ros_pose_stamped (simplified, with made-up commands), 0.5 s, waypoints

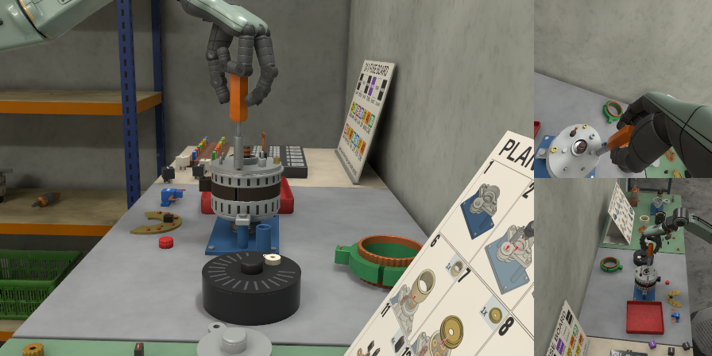R 570 -221 256, 0 0 -100, 60 -80 0, 34, tips 20 30 148, 30 83 150, 8 82 149, -13 48 80. Base. Camera 238 -950 323, 45 86 -25, 89 -46 2
pose: {position: {x: 0.5698, y: -0.2211, z: 0.2559}, orientation: {x: -0.949, y: -0.316, z: -0.001, w: 0.001}}
gripper: {position: 0.0336}
thumb: {thumb_x: 0.0199, thumb_y: 0.0299, thumb_z: 0.1484}
index: {index_x: 0.0304, index_y: 0.0829, index_z: 0.1496}
middle: {middle_x: 0.0082, middle_y: 0.0824, middle_z: 0.1494}
ring: {ring_x: -0.0134, ring_y: 0.0483, ring_z: 0.0795}
base: {forward: 0.0000, left: 0.0000, turn_left: 0.000}

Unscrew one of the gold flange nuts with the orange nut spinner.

pose: {position: {x: 0.5699, y: -0.2200, z: 0.2566}, orientation: {x: -1.000, y: 0.021, z: 0.002, w: -0.001}}
gripper: {position: 0.0188}
thumb: {thumb_x: 0.0199, thumb_y: 0.0370, thumb_z: 0.1484}
index: {index_x: 0.0304, index_y: 0.0720, index_z: 0.1496}
middle: {middle_x: 0.0082, middle_y: 0.0770, middle_z: 0.1494}
ring: {ring_x: -0.0134, ring_y: 0.0483, ring_z: 0.0797}
